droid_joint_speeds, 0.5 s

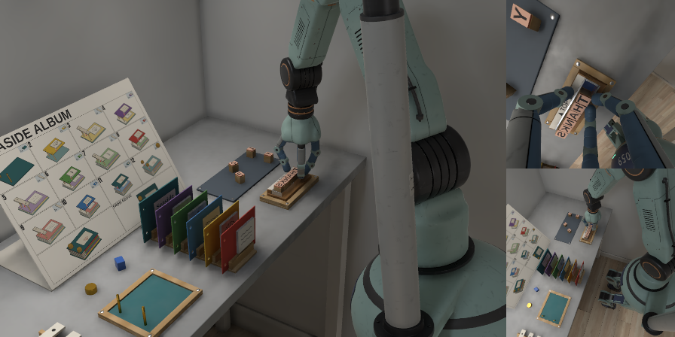R joints 29 19 124 7 29 142, 325 -197 44, 0 -2 -100, -100 -6 1, 23, tips 0 -37 147, 10 4 147, -10 5 146. Torso joints 242. Base. Camera -342 894 779, 52 -70 -49, -81 -58 -2

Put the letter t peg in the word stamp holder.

[0.00, -0.09, -0.01, -0.02, 0.09, -0.02, 0.84, 0.000, 0.000, 0.000, 0.000, 0.000, 0.000, 0.000, 0.000, 0.000, 0.000, 0.000, 0.000, 0.000]
